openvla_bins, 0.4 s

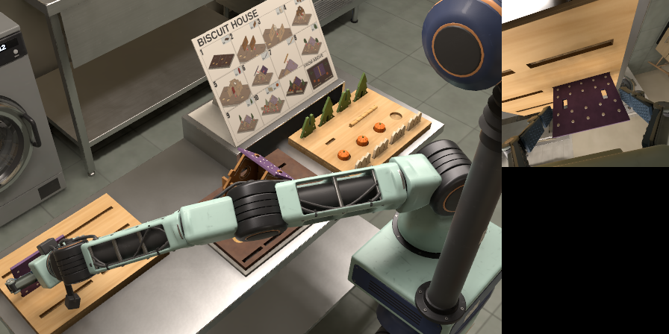R -460 214 1382, -51 14 85, -71 49 -51, 138. Base. Camera 1196, 0 -71 -70

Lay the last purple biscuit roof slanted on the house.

128 128 128 128 128 128 233 128 128 128
